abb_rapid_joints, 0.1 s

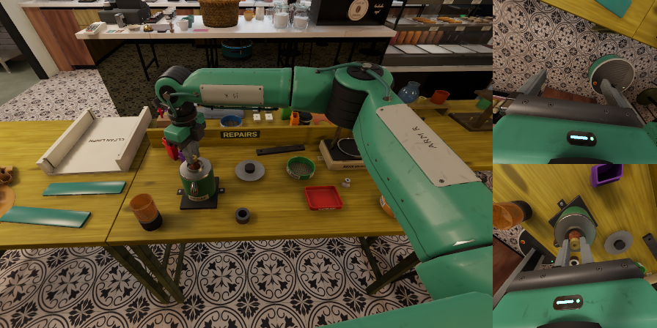R joints 98 7 -96 78 -82 87 -166, 613 63 163, -1 0 -100, 83 -56 -1, 20. L joints -53 83 79 112 97 -116 18, 380 571 274, 0 0 -100, 0 -100 0, 110. Torso joints 582. Base. Head -10 44. Camera 137 -11 576, 71 -13 -70, -17 -99 0
T_ROB_R: MoveAbsJ [97.5,7.3,-95.8,78.3,-81.5,86.8,-165.5], vmax, fine, tool0;
T_ROB_R: g_MoveTo 19.9;
T_ROB_L: MoveAbsJ [-53.0,83.5,79.3,112.2,96.5,-115.5,17.6], vmax, fine, tool0;
T_ROB_L: g_MoveTo 110.0;
Set_torso [581.6];
Set_base [0.0,0.0,0.0];
Set_head [-9.9,44.0];

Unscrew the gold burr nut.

T_ROB_R: MoveAbsJ [97.4,7.2,-95.9,78.0,-81.6,86.9,-165.7], vmax, fine, tool0;
T_ROB_R: g_MoveTo 0.0;
T_ROB_L: MoveAbsJ [-53.1,83.4,79.2,112.3,96.5,-115.4,17.5], vmax, fine, tool0;
Set_head [-9.8,44.0];
